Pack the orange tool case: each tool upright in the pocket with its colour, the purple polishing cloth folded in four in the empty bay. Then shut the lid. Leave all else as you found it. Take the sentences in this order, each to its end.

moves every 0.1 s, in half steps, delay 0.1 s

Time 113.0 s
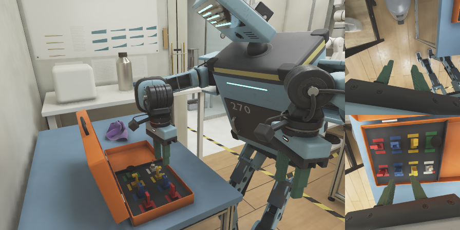C520 R487593402500600500440500580038e471552477 L558577342500600500489500599044e632533322

R450466578502466500500
R450468576500466500500e482472581
R450468572500468500500e486472577
R459474561502474500500e493482562
R470482546502480500503
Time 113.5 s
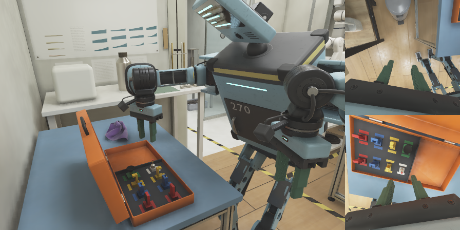C520 R474584423500600499418500557042e465545498 L558577342500600500489500599044e632533322

R482488527500488500500
hold
hold
hold
R500500500
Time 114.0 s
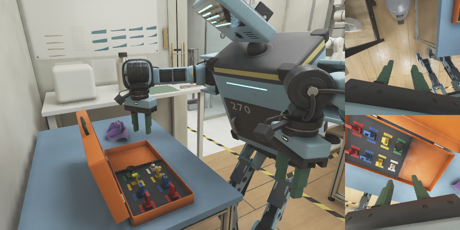C520 R470581429500600499412500548045e465544505 L558577342500600500489500599044e632533322

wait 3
B500498500
B500496499
B500493499
B500490498
B499487498
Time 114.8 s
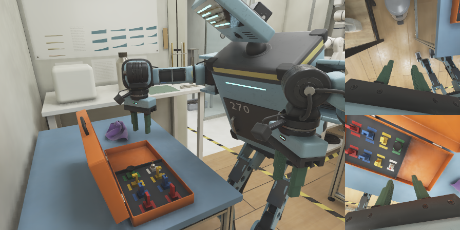C520 R469581431500600500413500549045e464544506 L557577343500600500489500599044e631533323

B499485497
B499482497
B499480496
B499478496
B499475496
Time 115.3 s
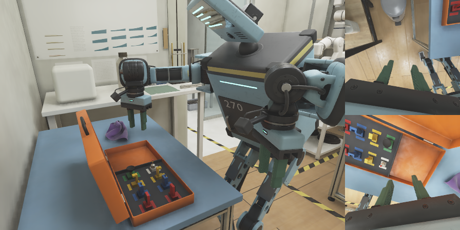C520 R464581440500600500413500550045e460544515 L551577351500600500490500600044e625533330

B499473495
B499471495
B499469494
B499467494
B499466494
